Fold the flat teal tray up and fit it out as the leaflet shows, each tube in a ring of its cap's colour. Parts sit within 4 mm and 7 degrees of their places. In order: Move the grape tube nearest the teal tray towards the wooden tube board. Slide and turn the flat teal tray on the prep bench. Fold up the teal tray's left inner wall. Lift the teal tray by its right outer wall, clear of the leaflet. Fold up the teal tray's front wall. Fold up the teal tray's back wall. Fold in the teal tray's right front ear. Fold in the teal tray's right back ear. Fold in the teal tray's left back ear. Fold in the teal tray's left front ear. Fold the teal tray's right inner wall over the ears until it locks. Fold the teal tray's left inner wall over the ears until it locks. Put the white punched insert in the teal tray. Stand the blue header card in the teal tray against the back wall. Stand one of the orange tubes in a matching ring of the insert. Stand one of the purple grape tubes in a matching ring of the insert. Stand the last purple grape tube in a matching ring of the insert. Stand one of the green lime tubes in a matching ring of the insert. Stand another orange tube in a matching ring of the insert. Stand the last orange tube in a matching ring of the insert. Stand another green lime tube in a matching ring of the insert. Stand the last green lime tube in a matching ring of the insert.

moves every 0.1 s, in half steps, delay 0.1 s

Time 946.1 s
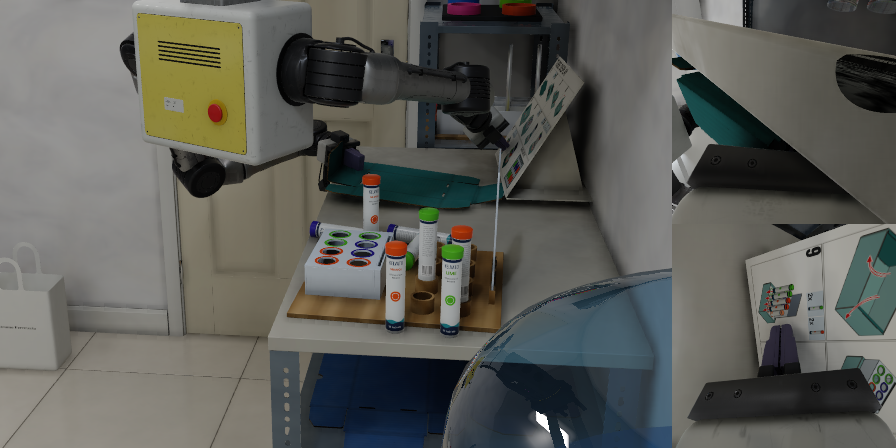C520 R605654822562564545572430501000e566599724 L514657790564515424577500564000e418658779

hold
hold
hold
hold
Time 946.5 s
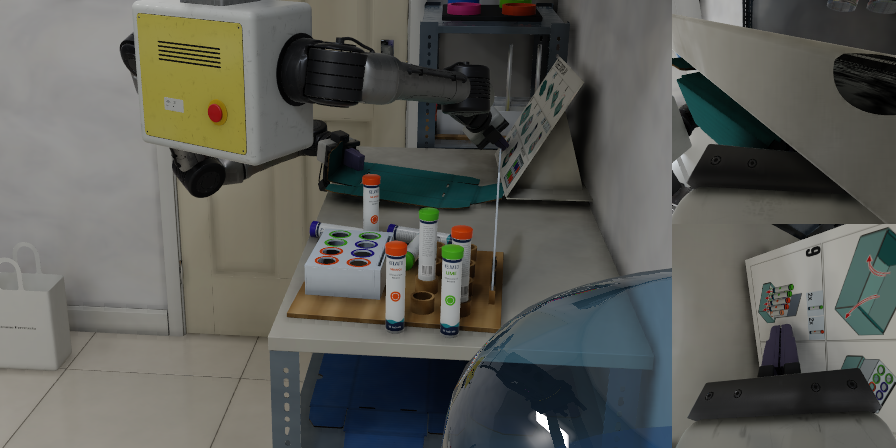C520 R605654822562564545572430501000e566599724 L514657790564515424577500564000e418658779

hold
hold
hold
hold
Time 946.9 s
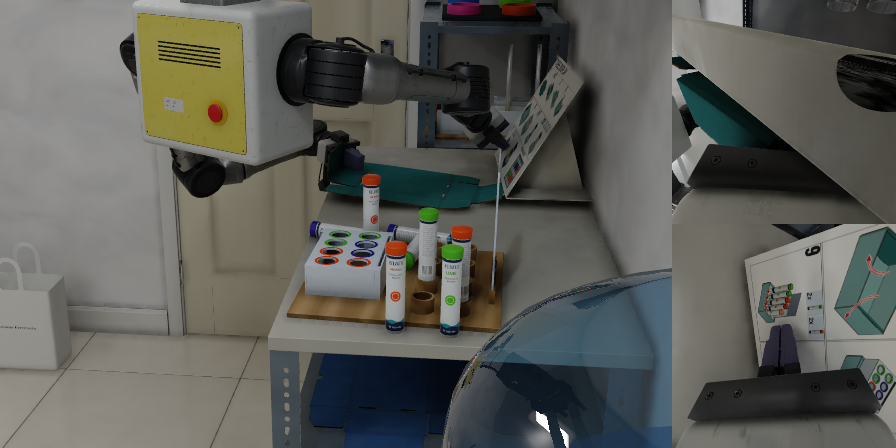C520 R605654822562564545572430501000e566599724 L514657790564515424576500564000e418658779

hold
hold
R507506500 L487502457500492500500
R510506499 L473504415500484500500
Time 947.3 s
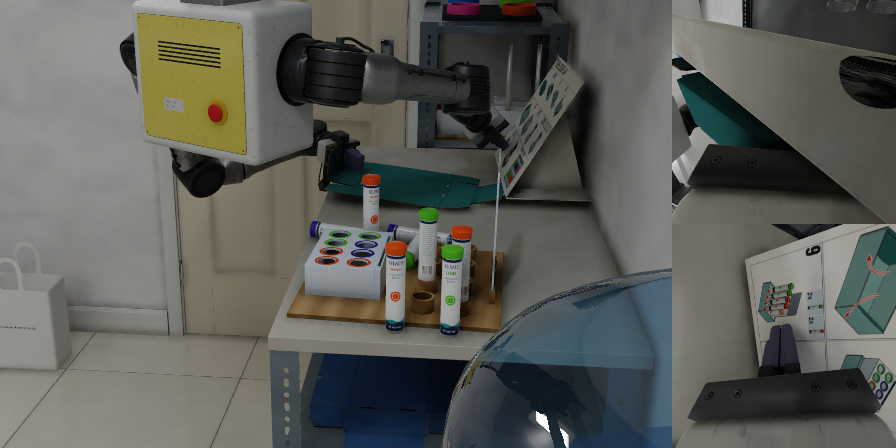C520 R605654822562564545572430501000e566599724 L514657789564515425576500565000e415660777

R516512493 L469510391500480500500
L474508383500480500500
R509498496500500500500 L512498515500504500500
R510510499
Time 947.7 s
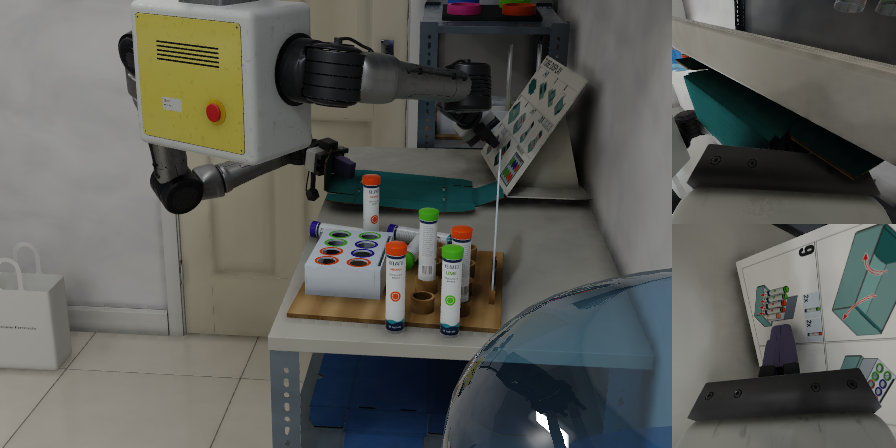C520 R599652822561565545572431502000e567597723 L509658776571515431570500572000e407665768

R507508497 L513498536500506500500
hold
hold
hold
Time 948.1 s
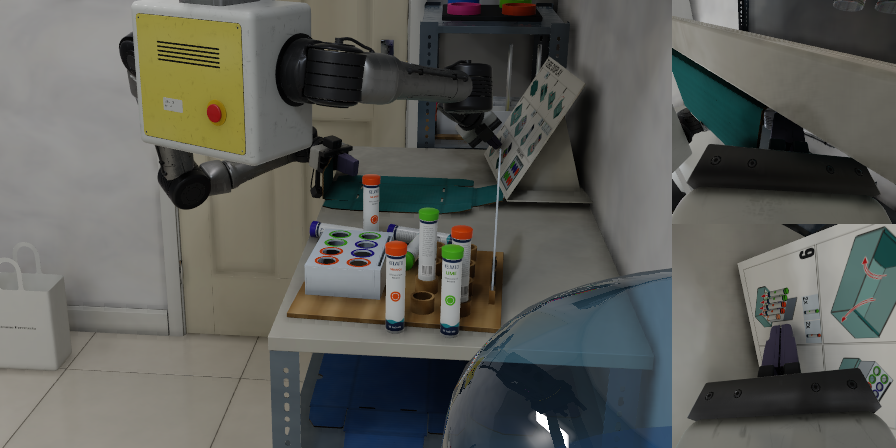C520 R601653821561566544573431501000e567598723 L512657780568514428573499569000e410663772

hold
hold
hold
hold
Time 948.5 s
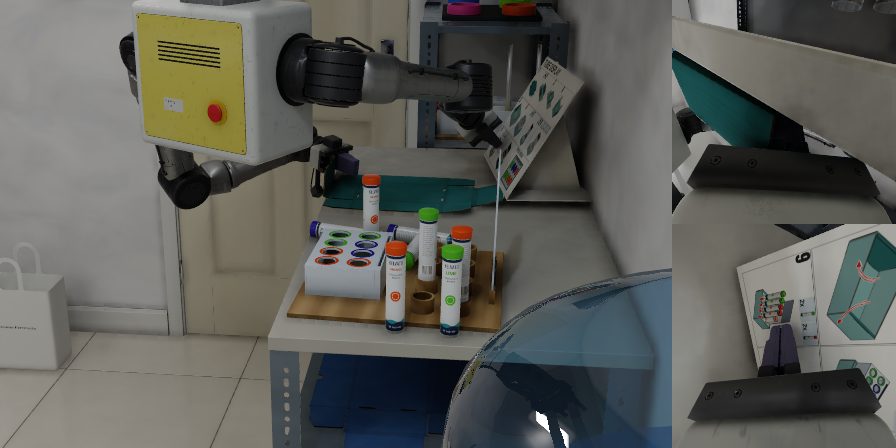C520 R600653822561566545573431502000e568598723 L511657780569515429572500569000e410663772

hold
hold
hold
L505500503500500500500
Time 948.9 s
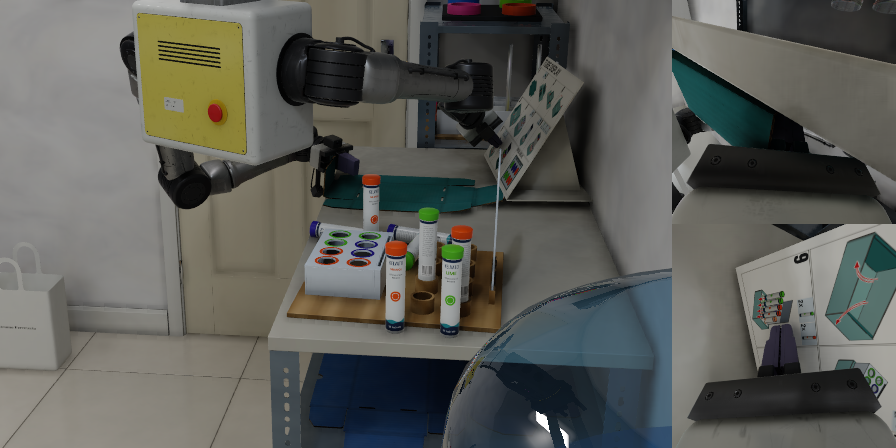C520 R600653822561566545573431502000e568598723 L511657781569515429572500569000e410663772

L508500510500502500500
L509500515500504500500
L509500515500504500500
R504502498 L509498515500504500500
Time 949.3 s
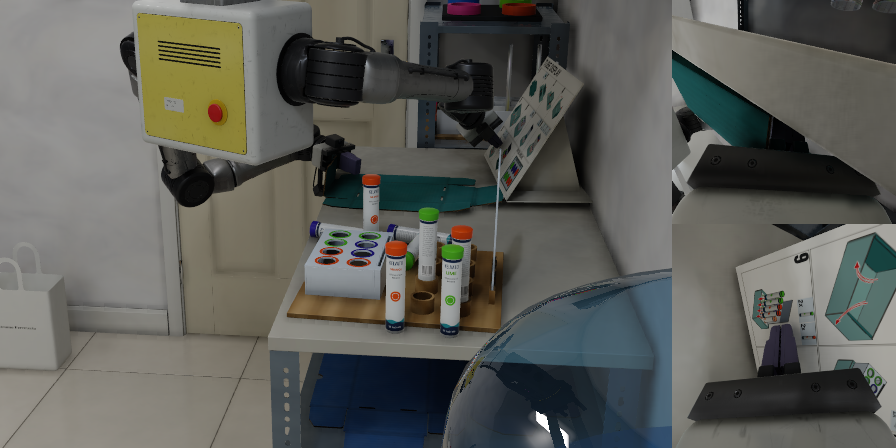C520 R601653822561565545573431502000e567598723 L513657783567514427574500568000e413661774

R507502493 L508498514500504500500
R511502490501498498500 L508500514500504500500
R512502489 L509500515500504500500
R512502489 L510500514500504500500
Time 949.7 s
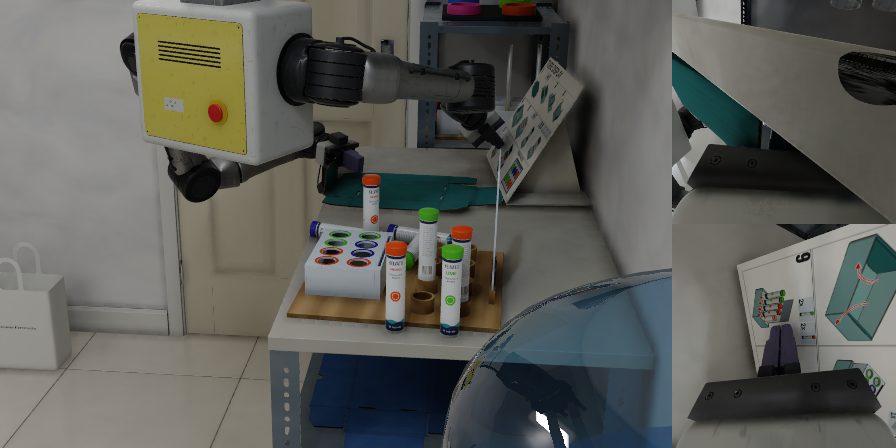C520 R602653820561565546572431502000e569598721 L514657786565514425576500565000e417659777

R512502491502498501500 L510500514500504500500
R510502492 L510500514500504500500
R511504490501500498500 L510500514500504500500
R512502491501500498500 L509500512500504500500
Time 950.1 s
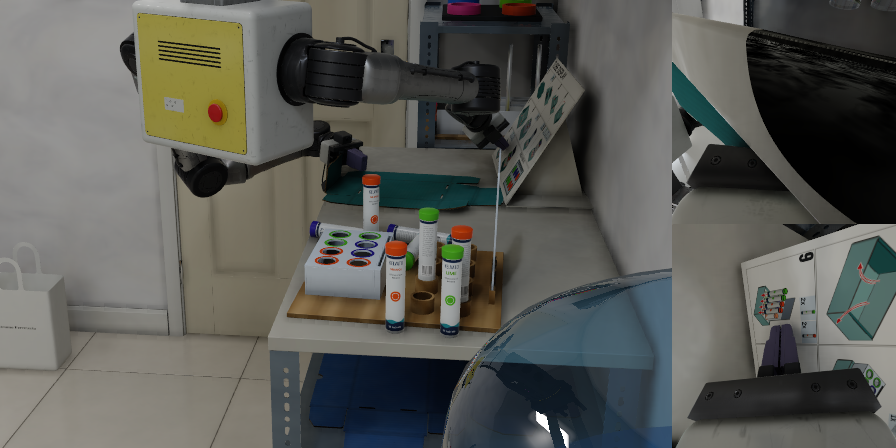C520 R604653818560565547572431502000e571598719 L517657789562514423578500563000e421657780

R512502491 L510500511502504501500
L506500506
R499500497
R491498499
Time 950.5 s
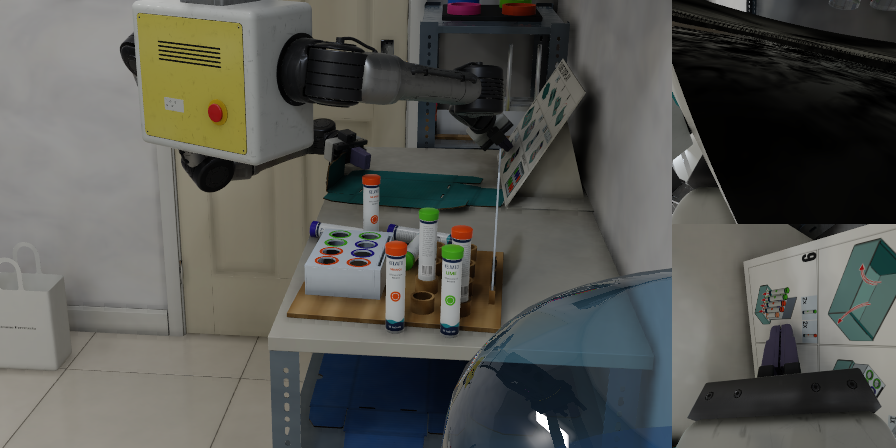C520 R606654817561564547572430502000e572598717 L518657791560515422579500561000e423656781

R486492500
R482488503
R483488504
R493484507
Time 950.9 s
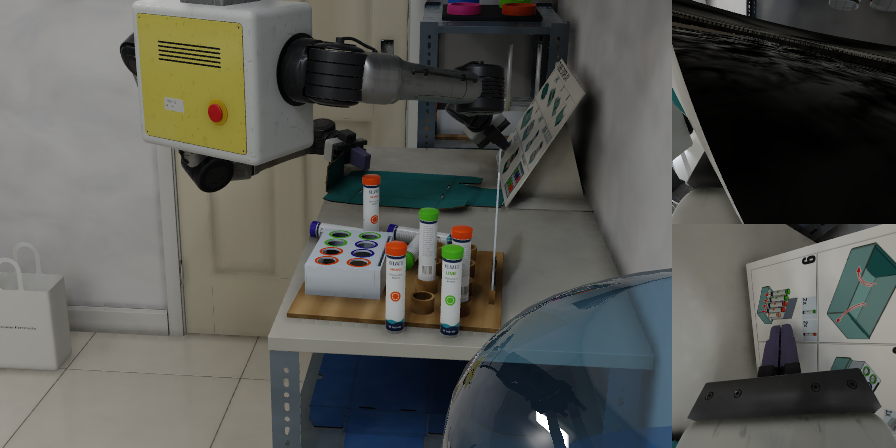C520 R603652817561564547572430502000e572597717 L518657791560515422579500561000e423656781

R506480509
R514478511
R519476512
R516476512
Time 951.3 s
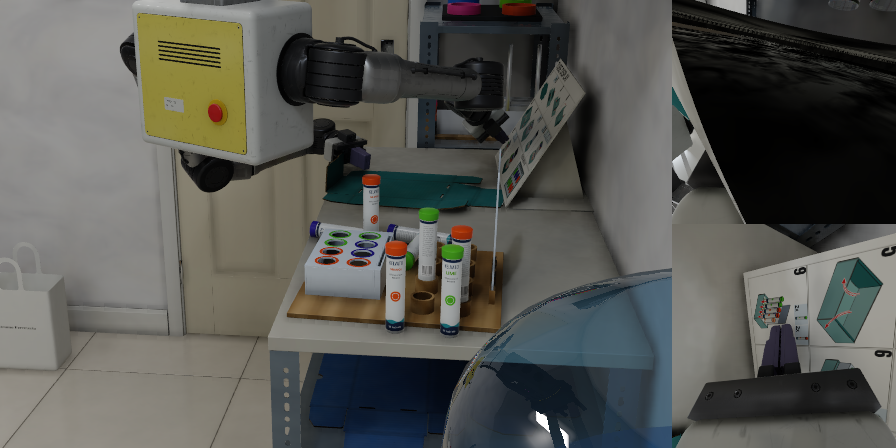C520 R605648819561564547572431502000e572595719 L518657791560515422579500561000e423656781

R516476512
R516476512
R517478511e494484510
R515480509
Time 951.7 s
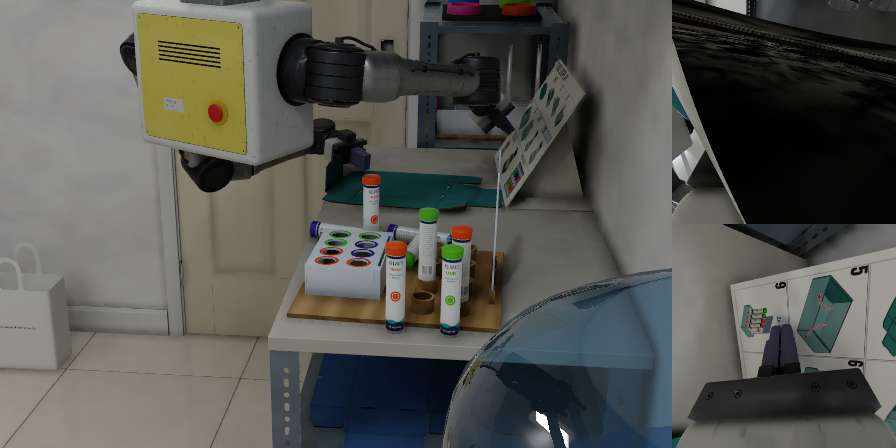C520 R608643822561564547572431502000e570593721 L518657791560515422579500561000e423656781

R514480508
R511490505
R509500501
R508506498
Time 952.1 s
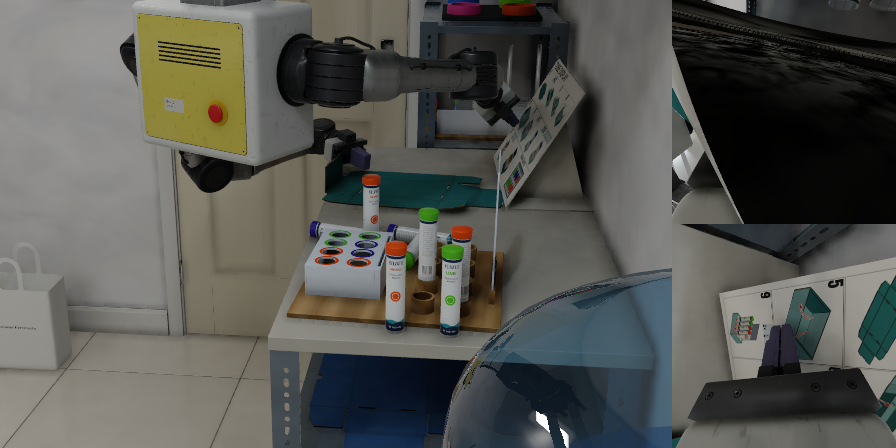C520 R611639823561564547572431502000e569592723 L518657791560515422579500561000e423656781

R508506498 L500500500
hold
hold
hold
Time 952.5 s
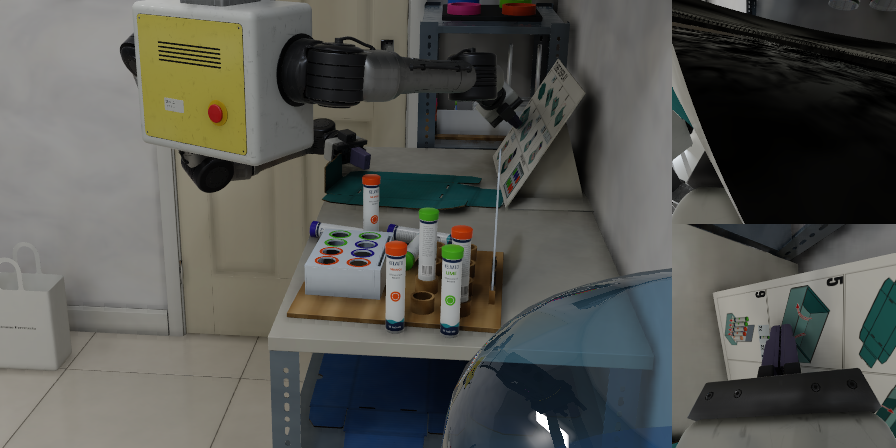C520 R612640823561564547572431502000e569592723 L518657791560515422579500561000e423656781

hold
hold
hold
hold
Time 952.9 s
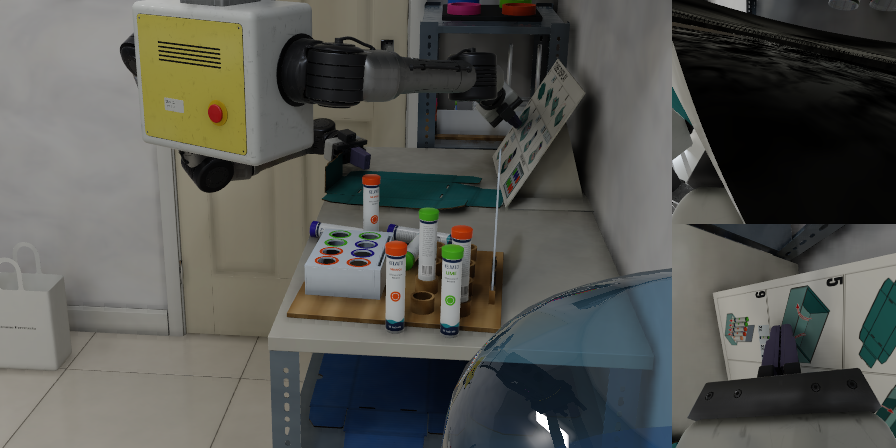C520 R612640823561564547572430502000e569592723 L518657791560515422579500561000e423656781

hold
hold
hold
hold
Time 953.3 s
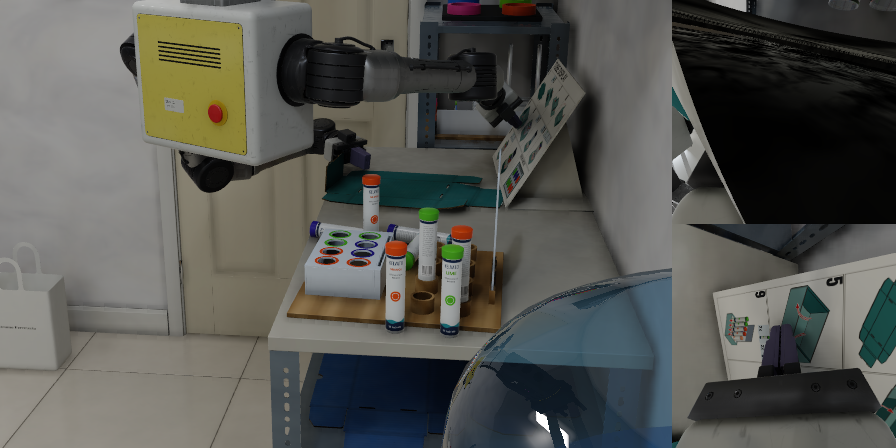C520 R612640823561564547572430502000e569592723 L518657791560515422579500561000e423656781

hold
hold
R506500499
R510500499
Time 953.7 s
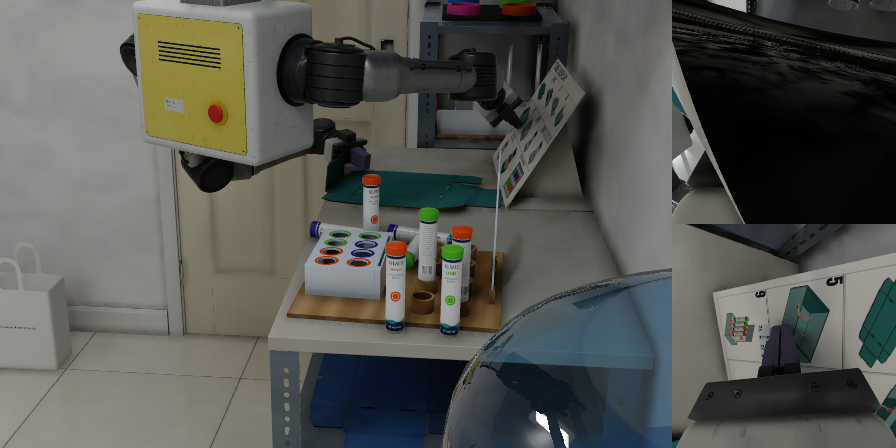C520 R612640823561564547572430502000e569592723 L518657791560515422579500561000e423656781

R514500500
R514498500 L501500498
R515496498 L497500493
R517494499 L496500488
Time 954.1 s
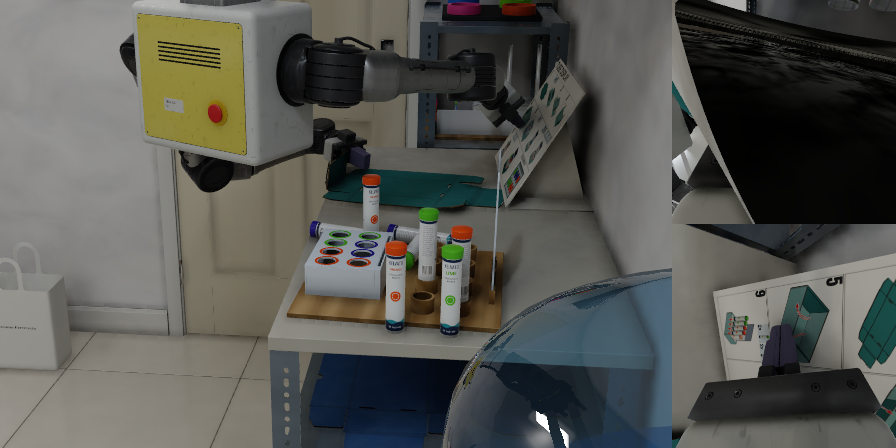C520 R614640823561564547572431502000e569592723 L518657792560515422579500561000e422656781

R517492499501498498500 L494500482
R517494499 L495502481
R520494498 L494502480
R522496499 L494502480
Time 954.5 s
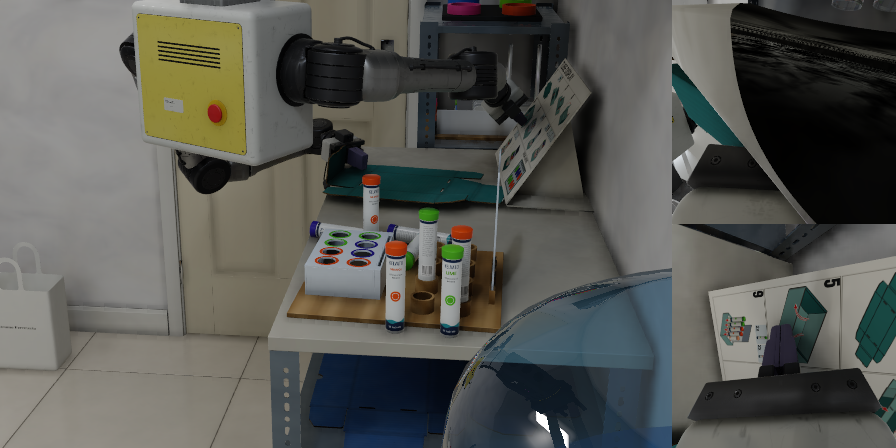C520 R616638822561564547572430502000e570591722 L516657789560515422579500561000e420657780

R523498498 L494502480
R521500497 L495502478
R518504497 L496502476
L496502476
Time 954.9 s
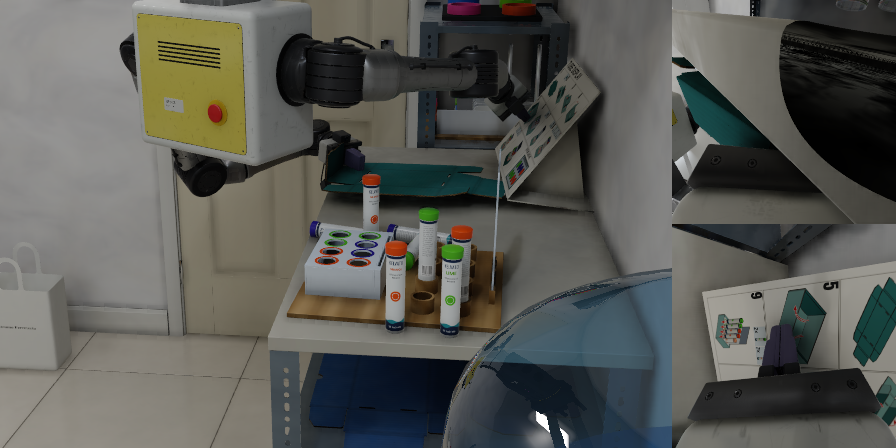C520 R617636822561564547572430502000e570590722 L514656787560515421580500561000e418658779

L496502476
L496502476
L496502476
L497502479
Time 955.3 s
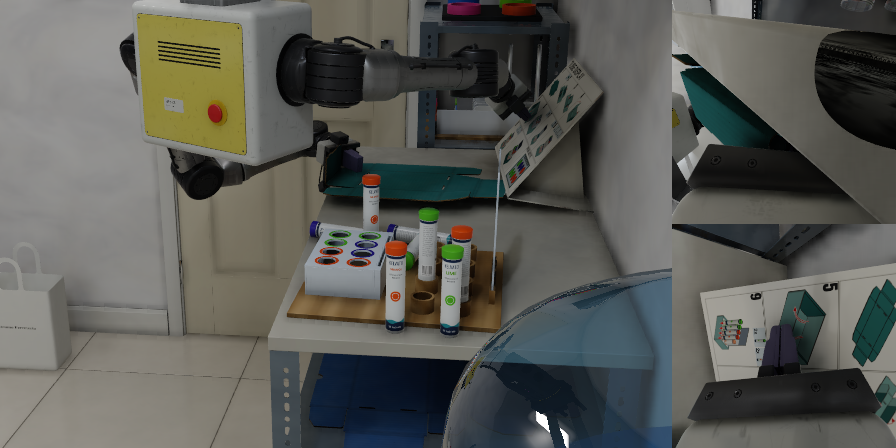C520 R618636822561564547572430502000e569591723 L513657783560515421580500561000e416660777

L495500485
L494500487
hold
L500502493
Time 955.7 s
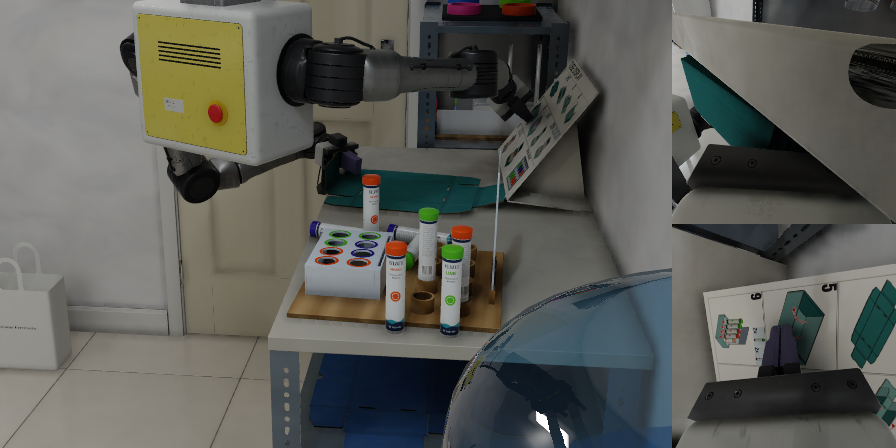C520 R618636822561564547572430502000e570591722 L512656781560515421579499561000e414661776

L500502496
hold
hold
hold
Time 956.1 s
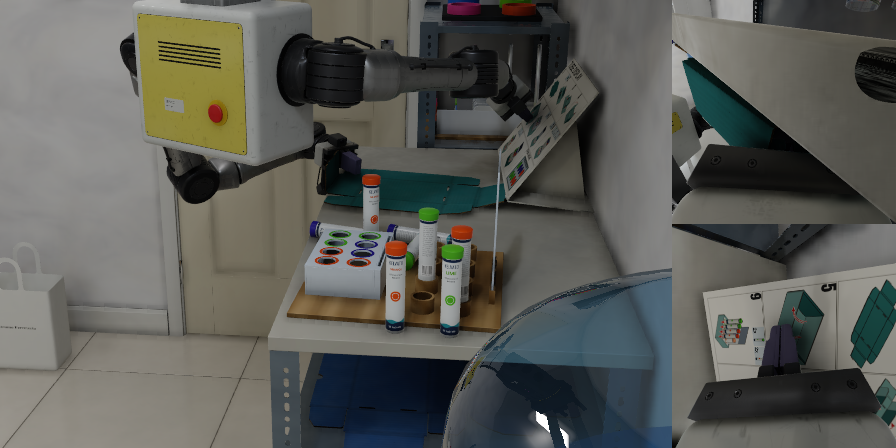C520 R619636822561564547572430502000e570591723 L512657780560515421580499561000e415661775

hold
hold
hold
hold
